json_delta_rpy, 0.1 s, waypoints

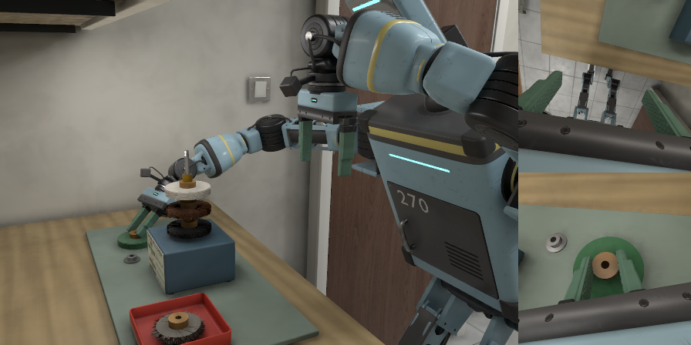R 664 -474 47, 72 28 -64, 37 -93 1, 32. L 432 49 325, 0 0 -100, 0 -100 0, 110. Base. Camera 876 700 507, -43 -87 -25, -90 44 1

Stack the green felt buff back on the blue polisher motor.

{"right": {"position": {"x": 0.0, "y": 0.0, "z": 40.0}, "rotation": {"roll": 0.2, "pitch": 0.1, "yaw": 0.1}, "grip": 0.21}, "left": {"position": {"x": -0.5, "y": 0.3, "z": -0.5}}, "base": {"forward": 0.4, "left": 0.4, "turn_left": 0.0}}
